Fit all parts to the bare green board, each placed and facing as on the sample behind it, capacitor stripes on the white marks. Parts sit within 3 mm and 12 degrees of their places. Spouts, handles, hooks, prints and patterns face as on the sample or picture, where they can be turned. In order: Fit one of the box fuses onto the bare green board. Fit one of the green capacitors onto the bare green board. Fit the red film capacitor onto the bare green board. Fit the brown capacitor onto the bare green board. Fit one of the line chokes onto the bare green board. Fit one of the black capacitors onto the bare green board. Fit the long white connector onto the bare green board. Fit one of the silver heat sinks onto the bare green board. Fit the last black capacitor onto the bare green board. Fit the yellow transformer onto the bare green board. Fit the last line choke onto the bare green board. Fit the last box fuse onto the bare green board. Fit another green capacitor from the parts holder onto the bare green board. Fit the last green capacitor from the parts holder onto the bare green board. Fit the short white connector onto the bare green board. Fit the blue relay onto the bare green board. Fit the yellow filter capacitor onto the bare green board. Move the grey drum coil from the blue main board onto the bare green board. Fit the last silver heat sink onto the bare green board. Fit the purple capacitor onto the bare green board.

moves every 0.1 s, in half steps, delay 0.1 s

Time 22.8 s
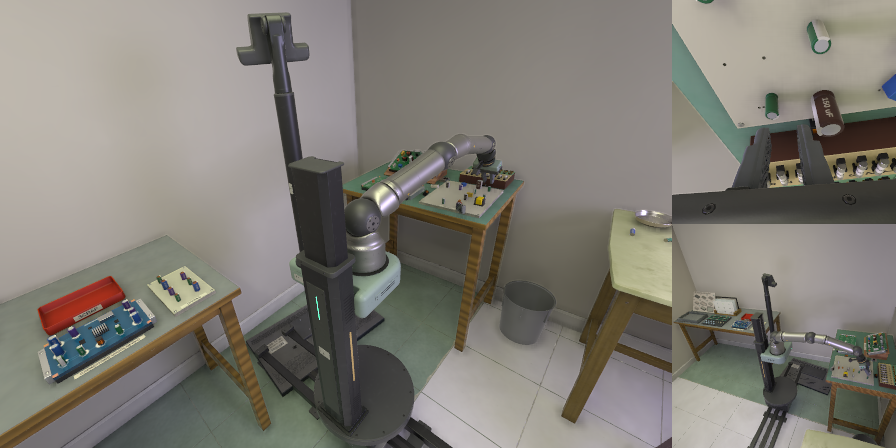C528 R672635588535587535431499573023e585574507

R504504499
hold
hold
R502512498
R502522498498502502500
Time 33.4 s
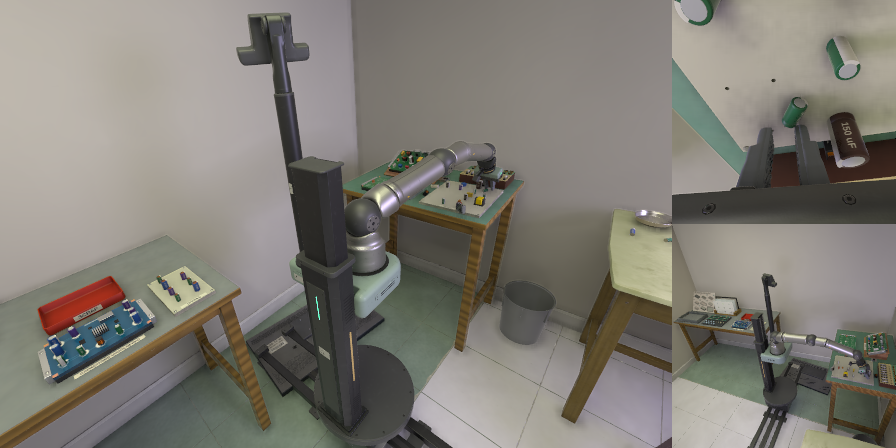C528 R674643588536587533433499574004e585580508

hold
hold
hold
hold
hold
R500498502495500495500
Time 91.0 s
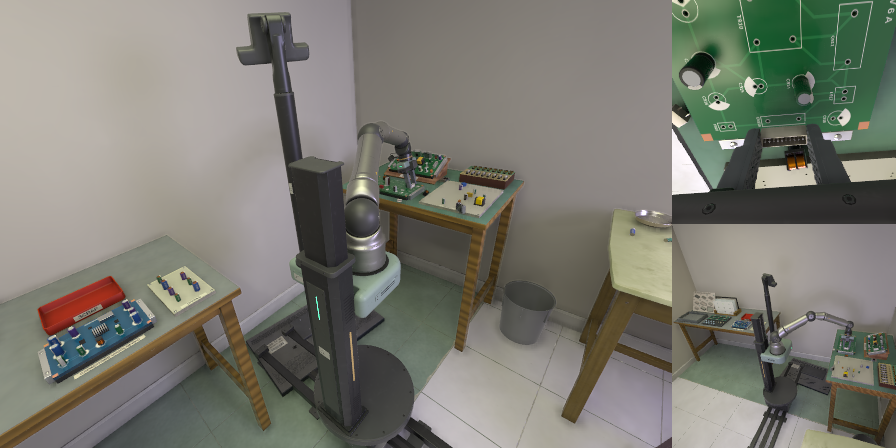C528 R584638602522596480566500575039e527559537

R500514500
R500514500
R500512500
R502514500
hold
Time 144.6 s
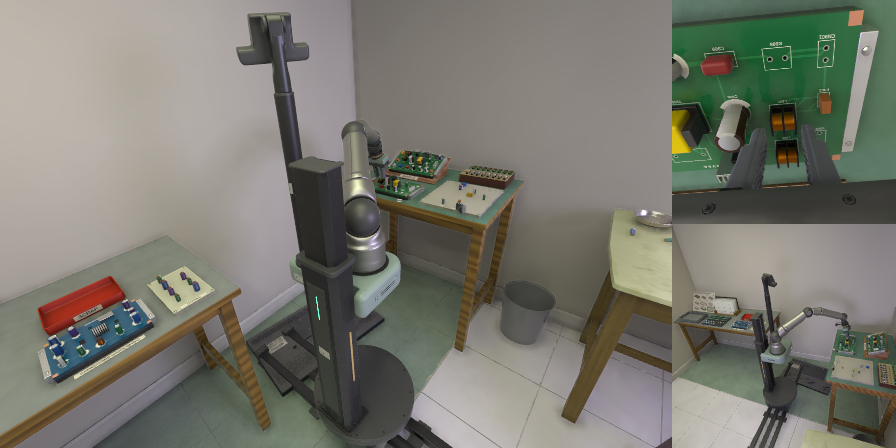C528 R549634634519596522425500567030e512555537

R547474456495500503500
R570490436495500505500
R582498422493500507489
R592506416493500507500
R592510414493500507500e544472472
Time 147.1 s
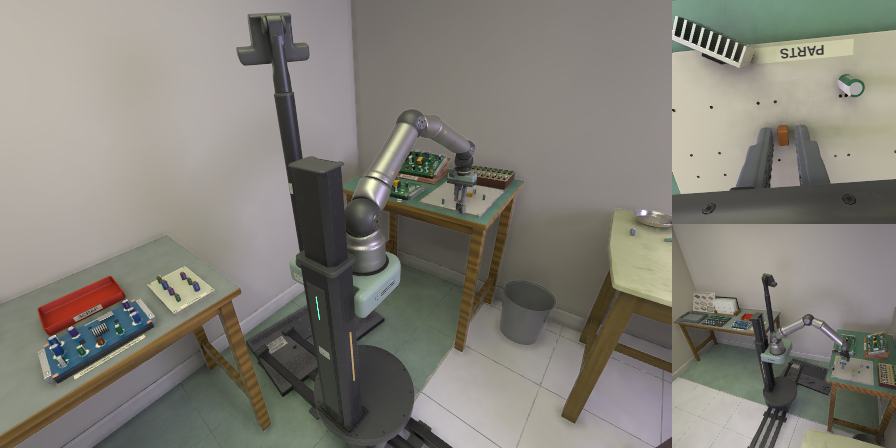C528 R628644560500600500426501567019e559546515

hold
R500500502500500500481
hold
R500500500
hold
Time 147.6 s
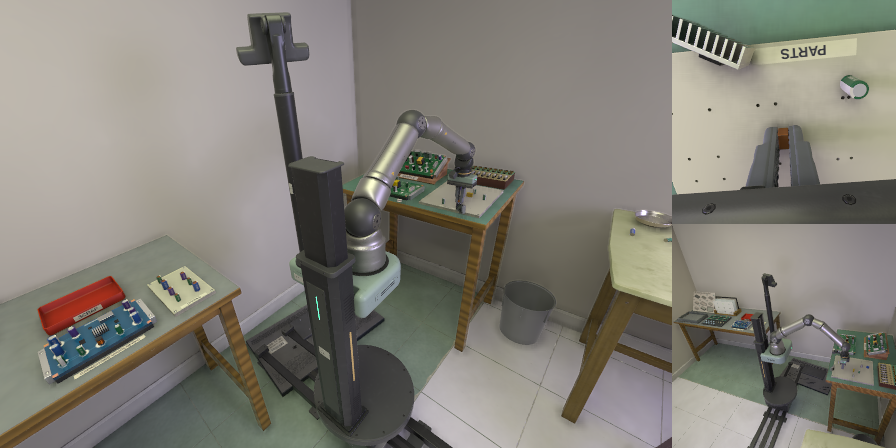C528 R628645560500600500426501567008e560547515

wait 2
R500498500
R500496500
R500494500
R500490500
R500488500
R500486500
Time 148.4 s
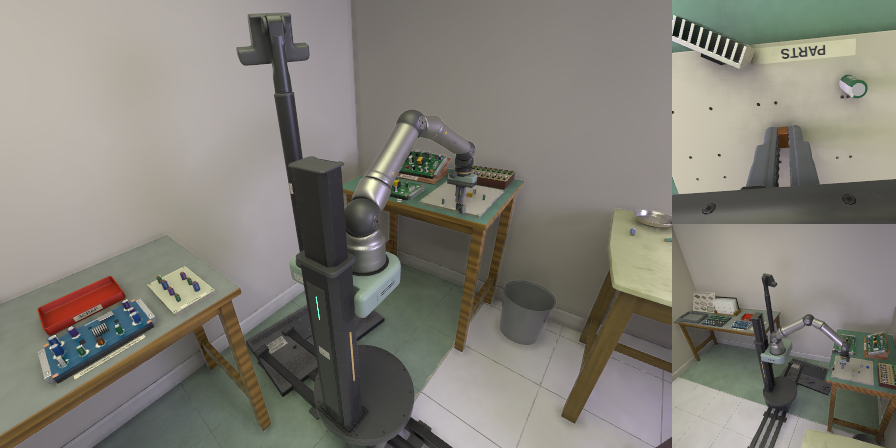C528 R628644560500600500426500567008e560546515

hold
hold
R500488500
hold
hold
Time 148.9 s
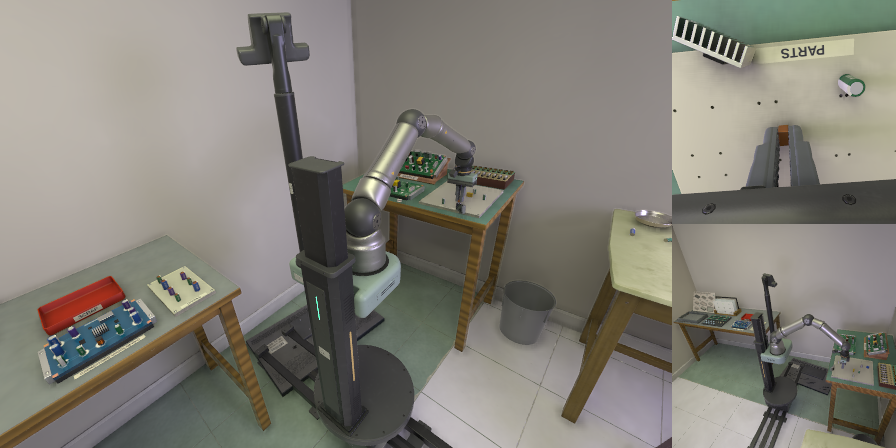C528 R628643560500600500426500567008e560546514

hold
R500500500
R500504500500500500510
R498502500500500500507
hold
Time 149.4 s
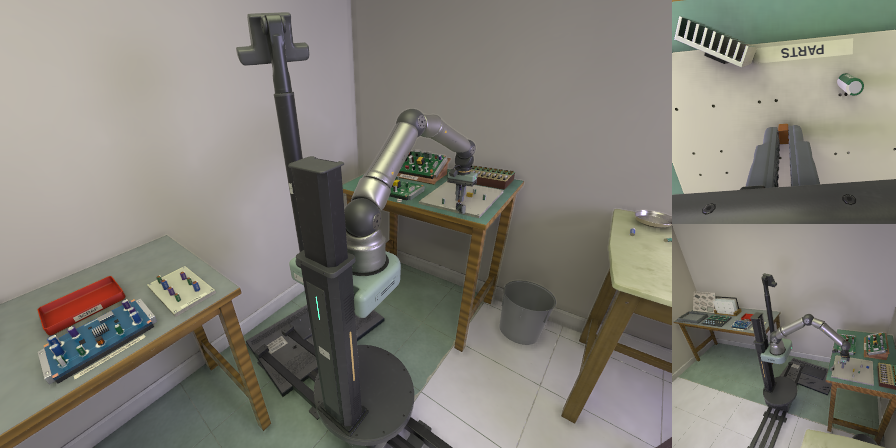C528 R628643560501600500426501567018e559546514

hold
hold
R500508500
R500514500
hold
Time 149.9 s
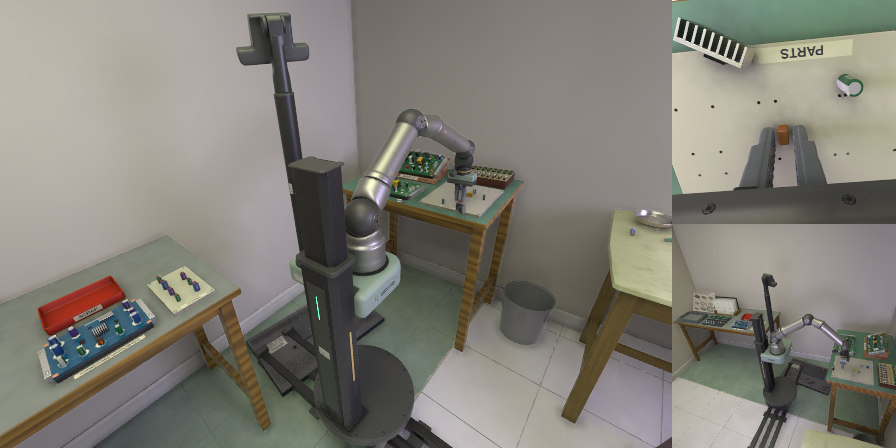C528 R628643560501600499426501567015e559546515

hold
R500500500500500500485
hold
hold
hold
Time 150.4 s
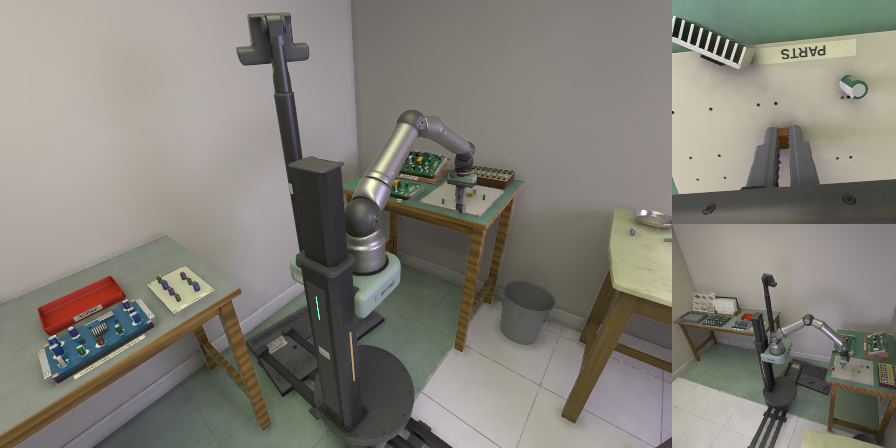C528 R628644560501600500426501567008e560547515

hold
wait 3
R498500502495502495500
R497498504490502490500
R495496505488500487500
R493494505488500487500
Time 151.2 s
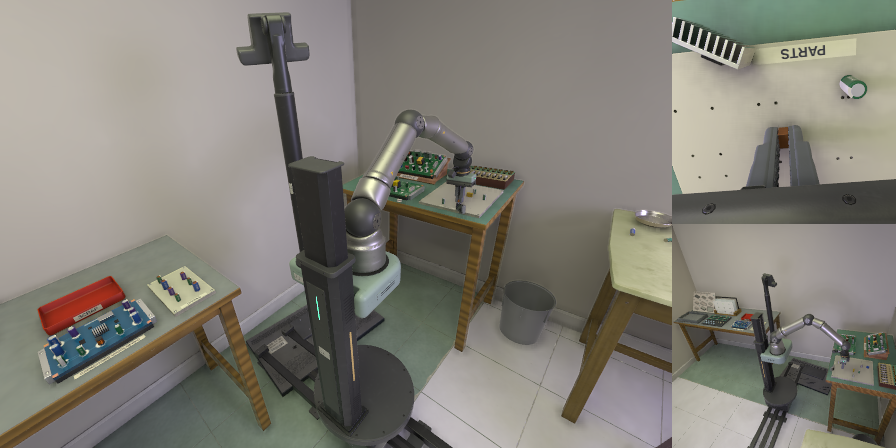C528 R628644560504600496426506567008e558547516

R493492507488500487500
R490490508488500487500
R490490508494500491500
R490490508497500495500
hold
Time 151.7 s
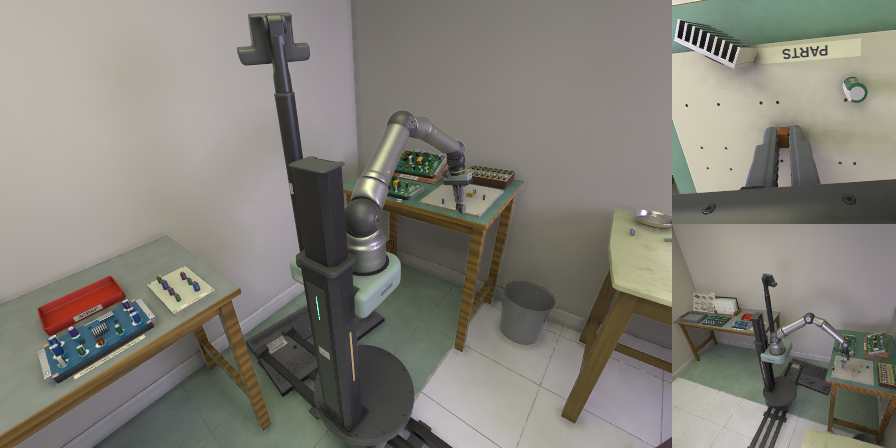C528 R628644560514598487427520566009e552547521

hold
hold
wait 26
R490492510
hold
hold
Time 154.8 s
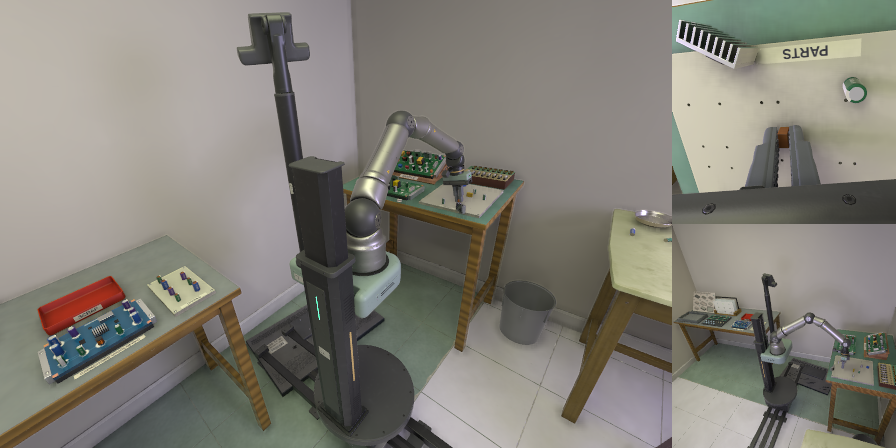C528 R628644560515598486428521566009e552548521

hold
hold
R490490510
hold
hold
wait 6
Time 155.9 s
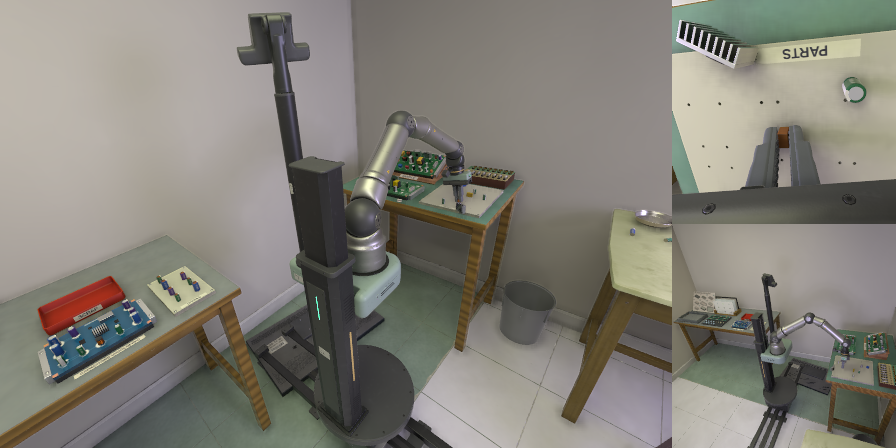C528 R628644560515598486428521566009e552548521

hold
hold
hold
hold
hold
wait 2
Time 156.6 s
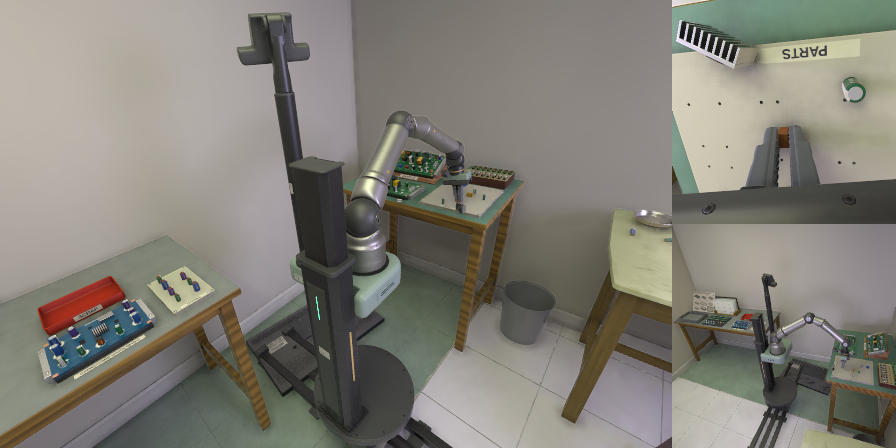C528 R628644560515598486428521566009e552548521

hold
R490490508
hold
hold
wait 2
R490490508
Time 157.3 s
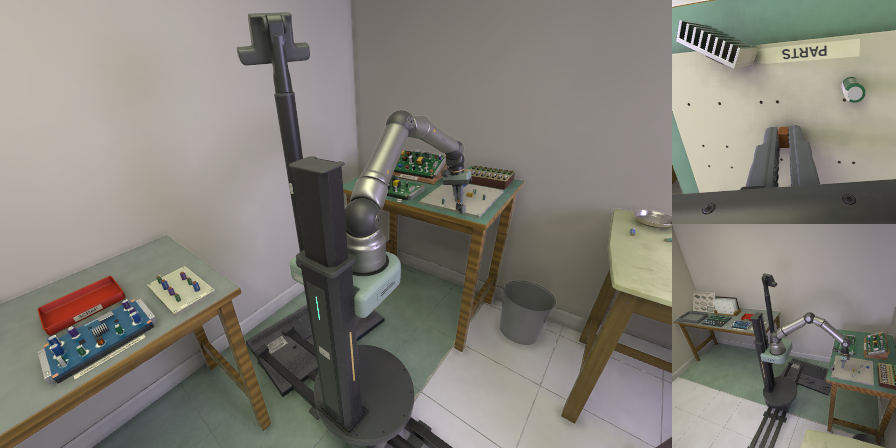C528 R628644560515598486428521566008e552547521

hold
hold
hold
R492490509
hold
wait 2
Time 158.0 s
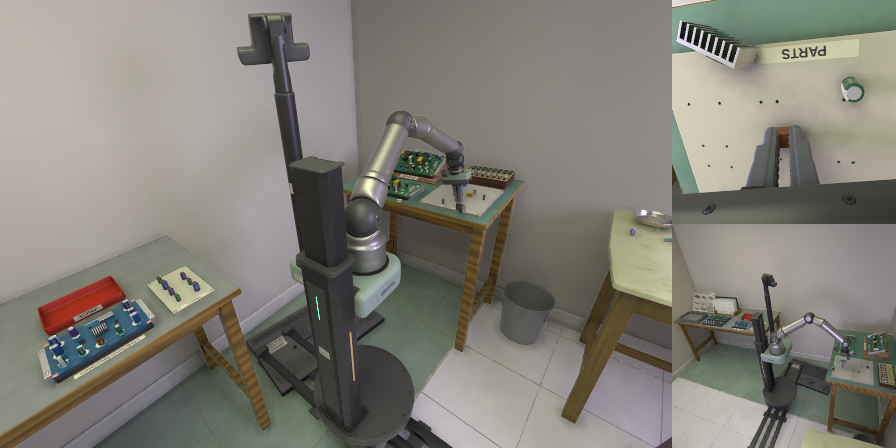C528 R627643560515598486428521566008e551547521

hold
hold
R492490509
hold
hold
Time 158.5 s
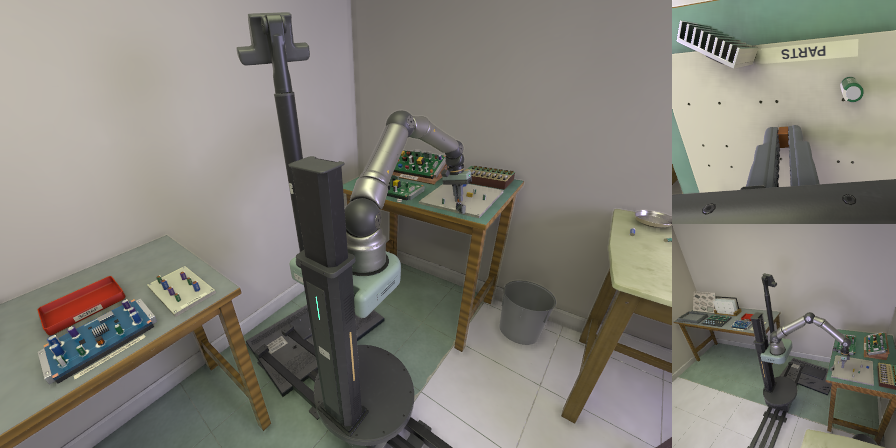C528 R627643560515598486428521566008e551547521

hold
R493490507
R493488507
hold
hold
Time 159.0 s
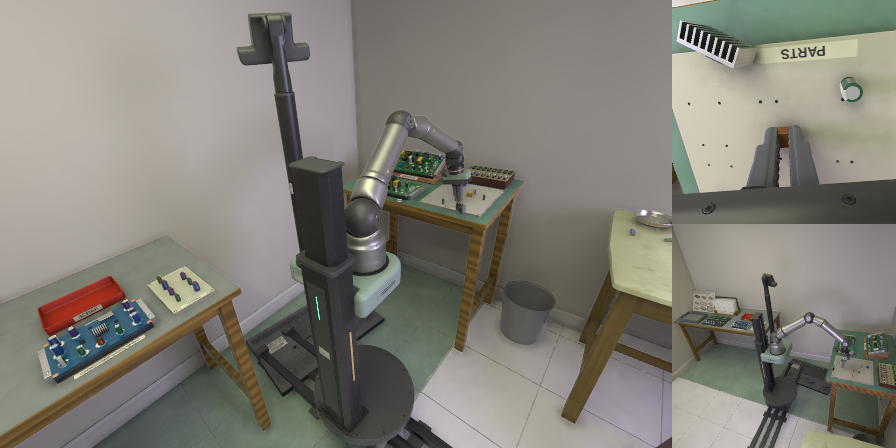C528 R627643560515598486428521566008e551547521

hold
hold
hold
hold
hold
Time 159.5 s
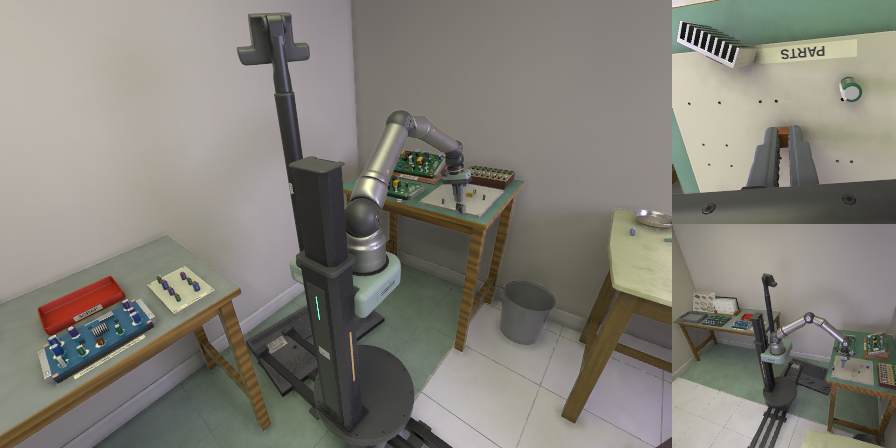C528 R627643560516598485428521566008e551547521

hold
hold
R500500500
hold
hold
R491488506
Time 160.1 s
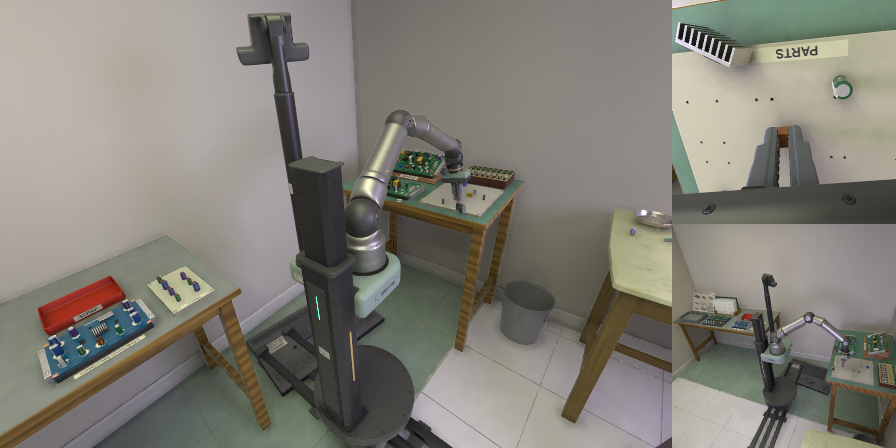C528 R626642561515598486428520566008e551547521

R475476515502500502500
R443476532505500505500
R415484547507500507500
R399492558506500509500
R392496562508500510500
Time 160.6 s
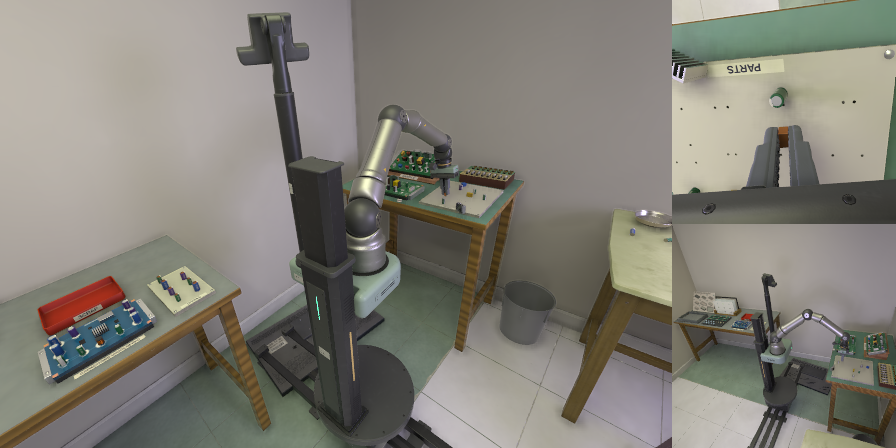C528 R612637570511599490427515567008e545542521

R390500564510498510500
R390500562508498510500
R397500559508500510500e457496512
R406500555509500508500e461496511
R435504538505500505500
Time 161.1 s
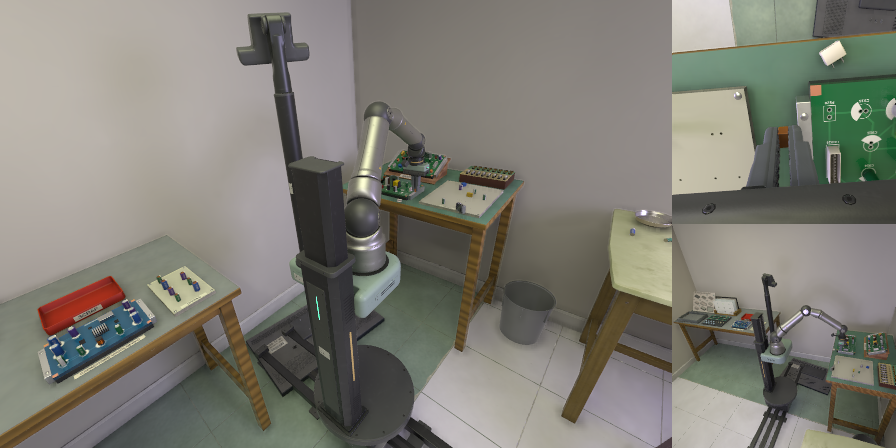C528 R582637587502600498426503567008e533539523

R468506520503500505500
R486504507
hold
R500500500
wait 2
R500506500
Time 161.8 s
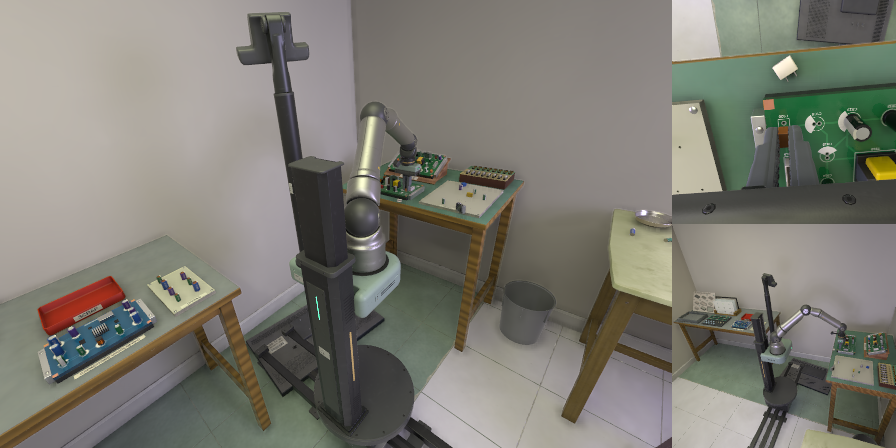C528 R575638591500600500425500567008e530539524

R500512502
R500514502
R502512500
R500512498
R500510500
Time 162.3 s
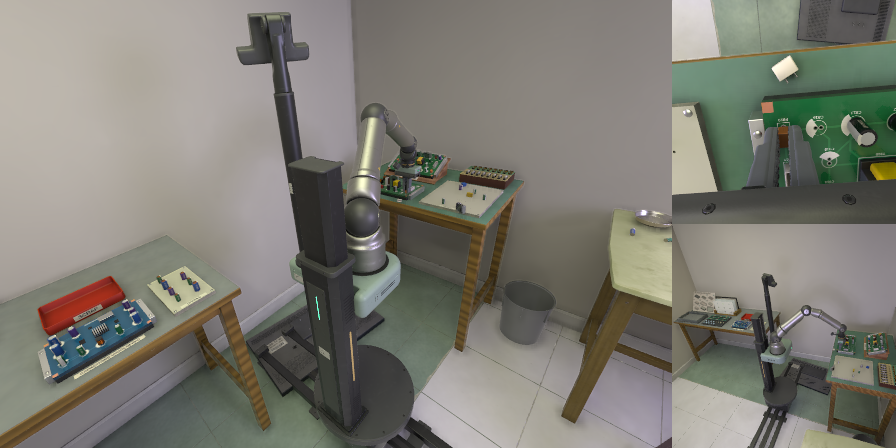C528 R575641591500600500425500567008e530540525

R500506500498498498500
hold
R500502500500500500500
hold
R500502500500500500510
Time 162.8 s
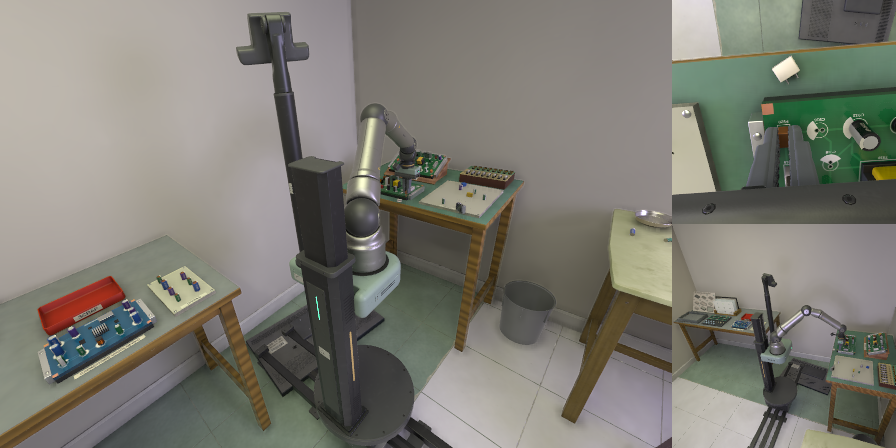C528 R575642591500600500425500566008e530540525

R500502500500500500507
hold
hold
hold
hold
R500486500
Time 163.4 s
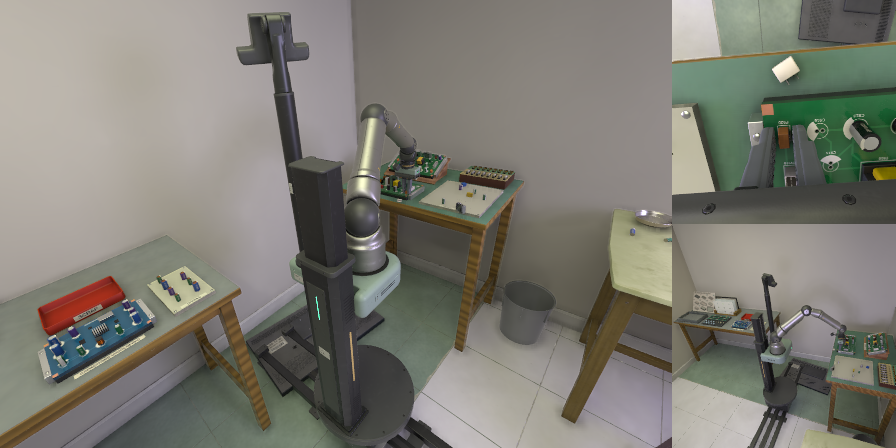C528 R575642591500600500425500566015e530540525

R502472500
R515464495
R537466489502500498500
R569478479505500495500
R596492470507500493508
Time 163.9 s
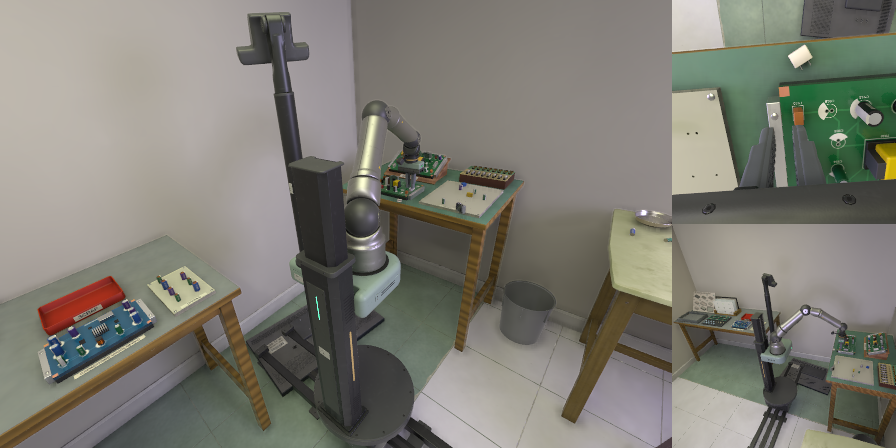C528 R581634589502600502425500566015e531538522

R613502465510500492500
R617502464510500492500
R618504462510500492500
R617504464510500492500
R617504464510500492500e556522486
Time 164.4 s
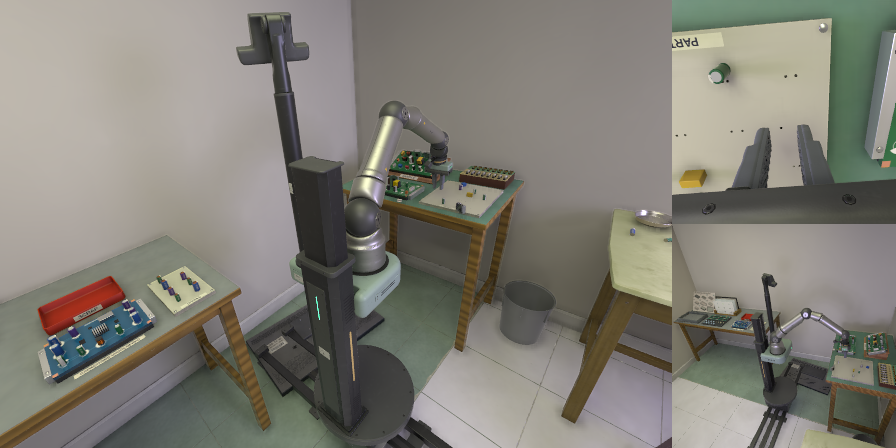C528 R612635579509599510425500566023e545539517

R615506464508498491500
R617506464508500491500
R617504464510500492500
R611504465510500492500
R598504468508500491500
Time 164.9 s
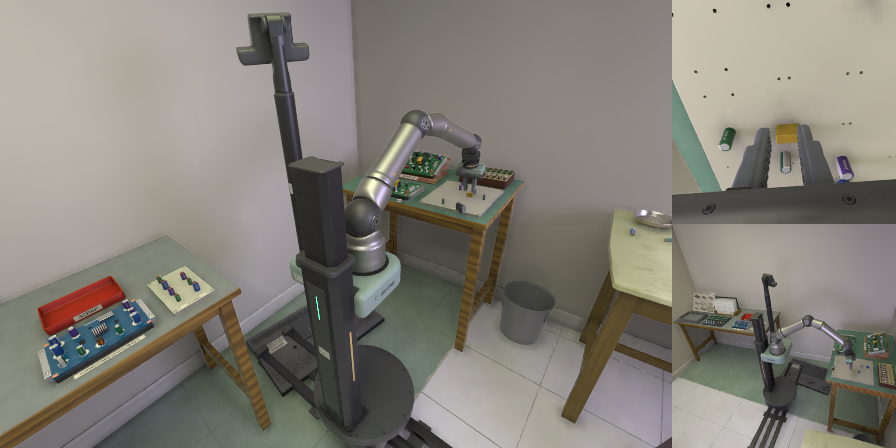C528 R645636569516597518425500566023e563547512

R567504479505500495500
R535502489505500497500
R513498496
hold
hold
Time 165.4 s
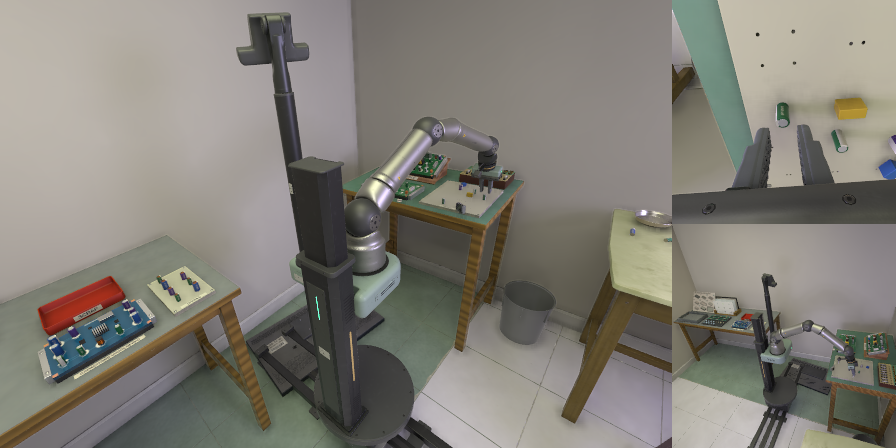C528 R658636565520595522425500566023e572552508

hold
R500510500
R498522498500500502500
R498526498
R500522500
R500520500
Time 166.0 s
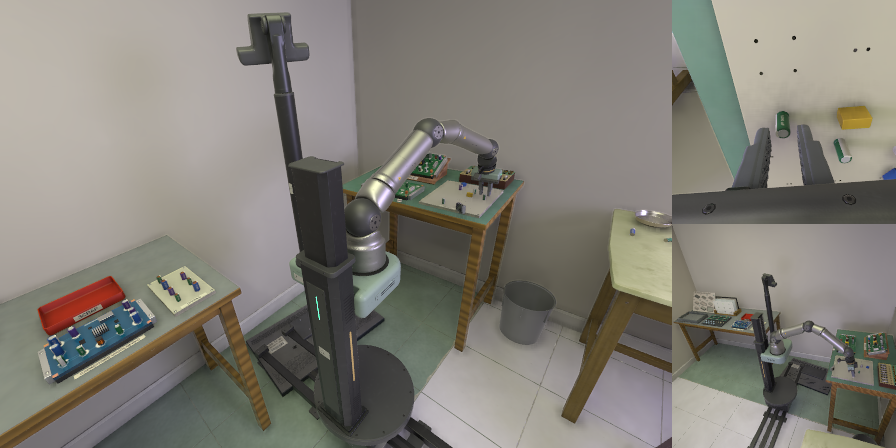C528 R658640565519596522425500566023e573554509

R500516500
R500508500
hold
R500500498500500500477
hold
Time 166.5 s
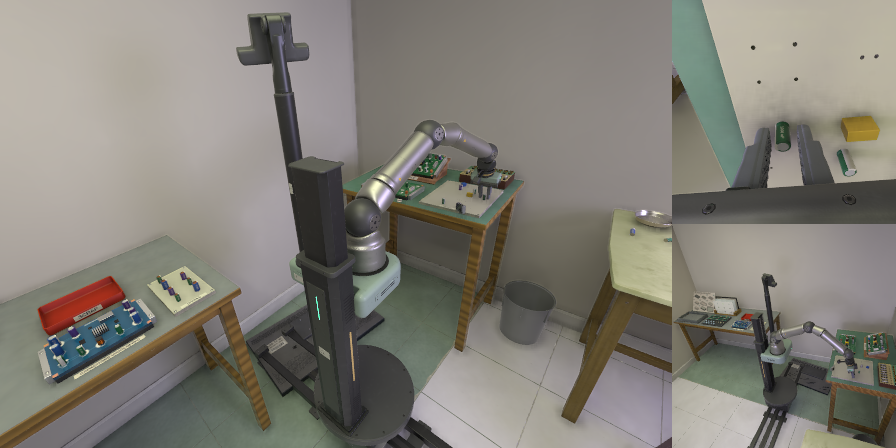C528 R658643565519596522425500566023e573555509

R500500500
hold
hold
R500496500
R500494500
R500494500
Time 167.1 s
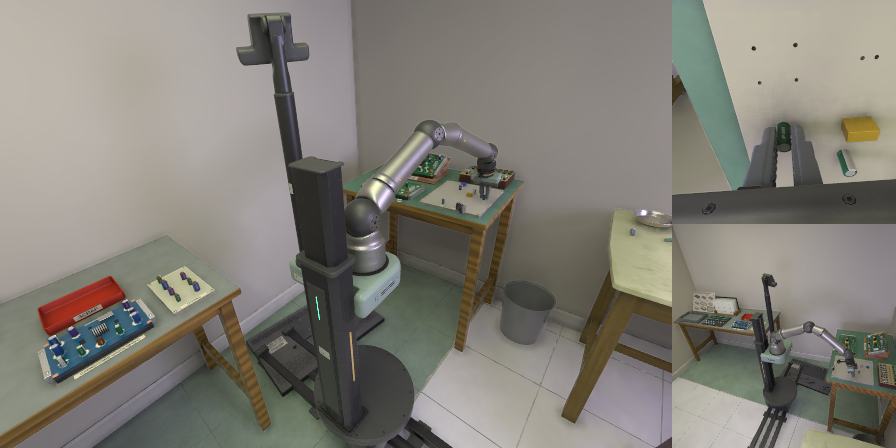C528 R658643565519596522425500566011e573555509

hold
hold
hold
R498486502500502500500
R491470504500506500500
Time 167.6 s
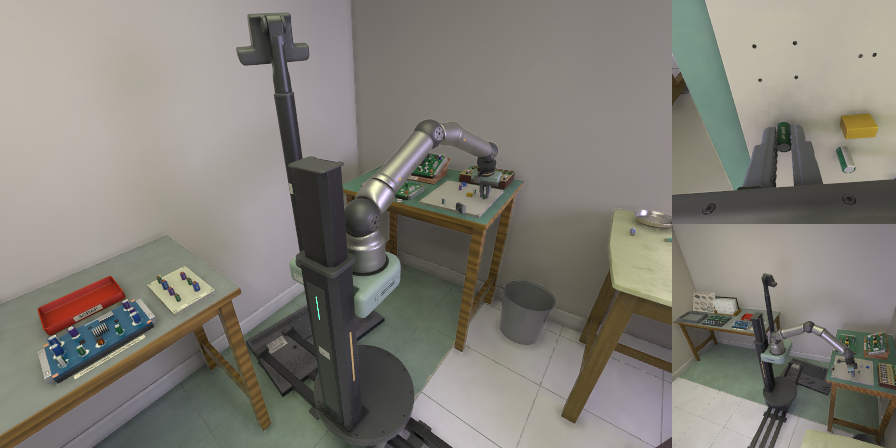C528 R657642565519596522425500566011e573555509

R466458516500518500500
R439454529500530500500
R412466542498544500500
R397484549498556500500
R390496554498558500500e392488560
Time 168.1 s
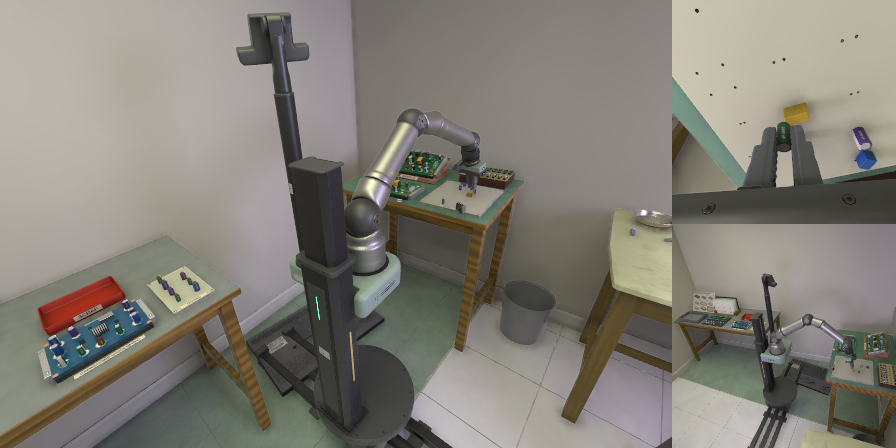C528 R642632572525596516446500584011e560546514

R388498553500560500500e395502559
R388502553500560500500e400512552
R390502552500560500500e409522547
R390500552500560500500
R388500553500558500500
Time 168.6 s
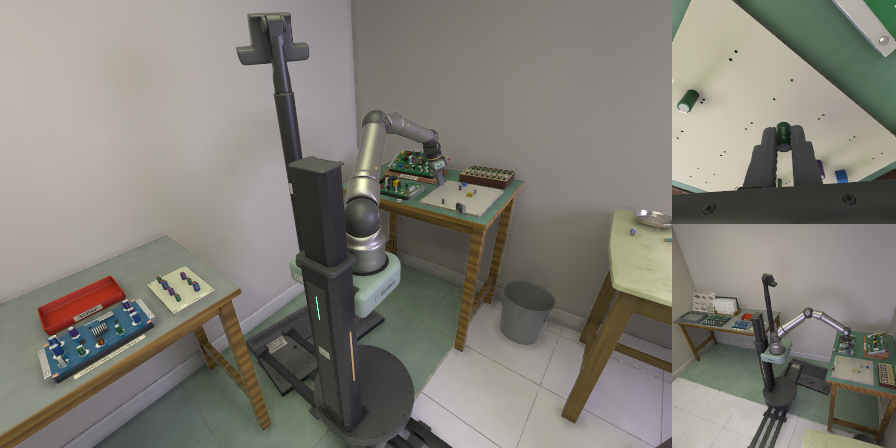C528 R611632587530596500501500600011e531546529

R388500553500558500500
R390502552500560500500
R396512551500558500500
R406522545500550502500
R435524530500534502500
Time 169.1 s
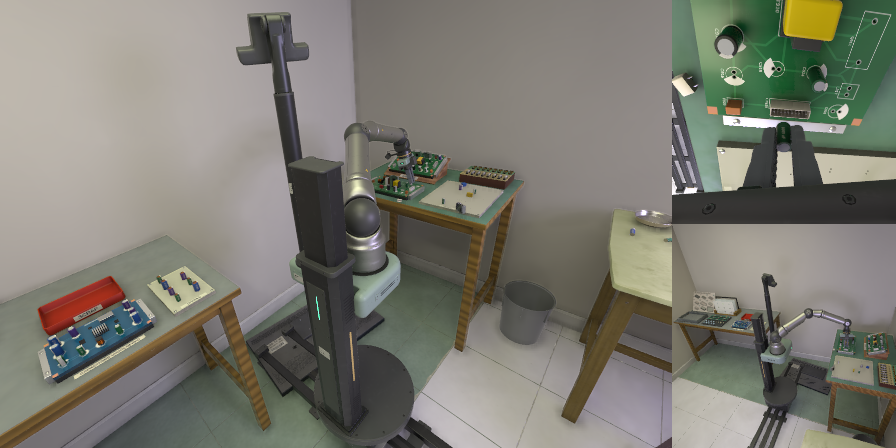C528 R580633601525595484553500585011e515558538

R466522516500518500500
R487514506502508500500
hold
R502500500
hold
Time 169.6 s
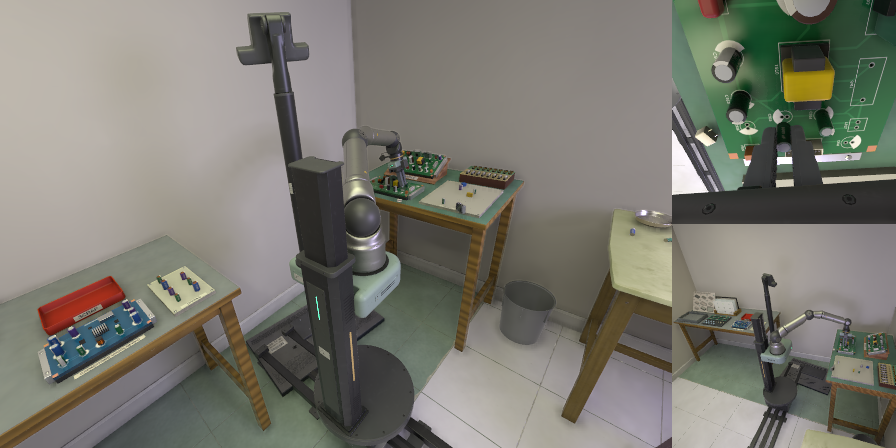C528 R573637605523596481564500577011e512563541

hold
R500504502
R502510502500498500500
R502514500
R500514500
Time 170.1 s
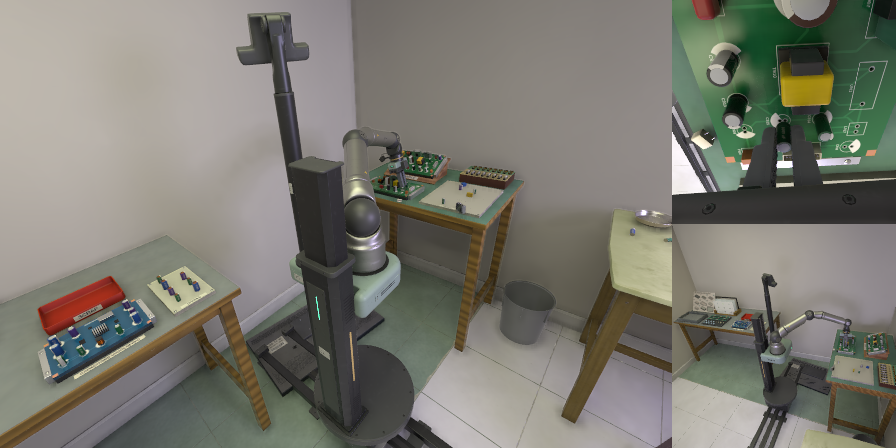C528 R574639605523596481563500577011e513564541

R500512500
R500508500
R500504500
hold
hold
R500502500500500500510
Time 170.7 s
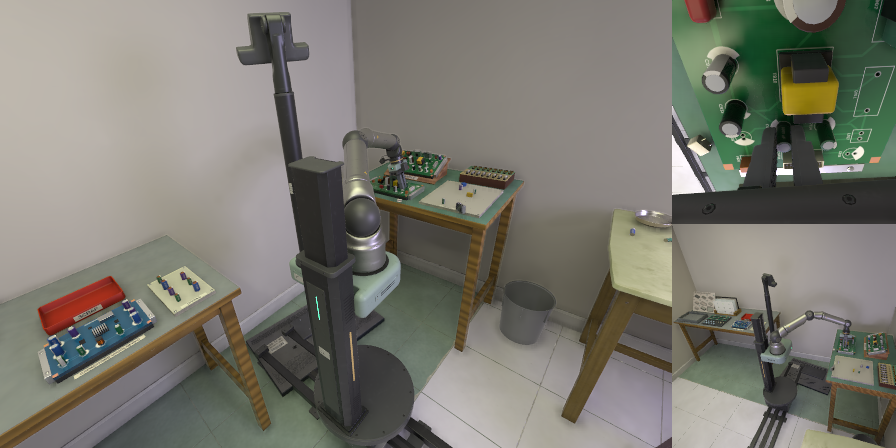C528 R574641605523596481563500577011e512565542

R500502500500500500508
hold
hold
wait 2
R500484500
R502468500500498500500
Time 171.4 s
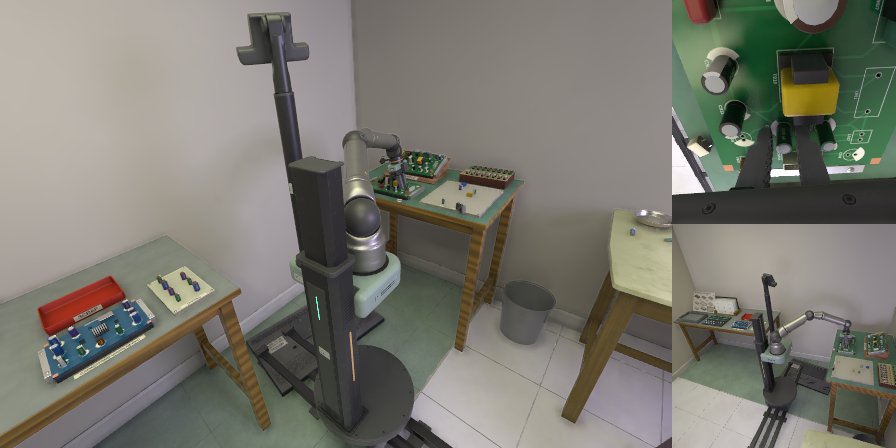C528 R574641605523596481563500577019e512565542

R507458493500494502500
R516456481501488504500
R539468455505472507500e500440471
R561486430508456512500
R571502416507446516500
